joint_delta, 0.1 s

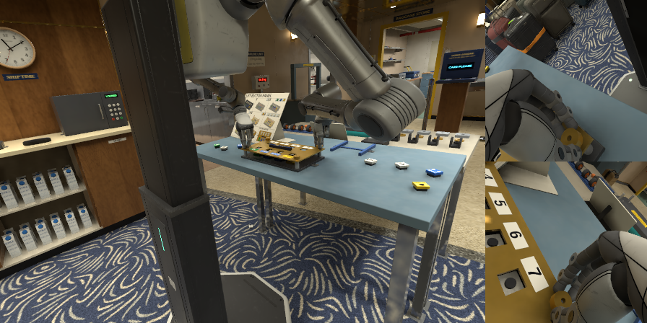R joints 17 38 -54 117 16 -61 33, 499 -118 913, -1 0 -100, 83 56 -1, 15, tips 16 34 134, 27 64 135, 6 65 134, -11 46 60. L joints 45 64 -92 130 70 -36 -43, 339 174 914, 2 0 -100, 37 93 1, 16, tips 16 -34 134, 26 -67 135, 7 -66 134, -11 -46 60. Torso joints 918. Base. Camera -352 -622 1196, 61 72 -33, 74 -66 -9

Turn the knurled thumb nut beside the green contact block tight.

R428359551474265323714485t503530488i497487495m500489494r500500500 L617427453447723360158485t503469487i498515495m499512494r500499500 B500500500
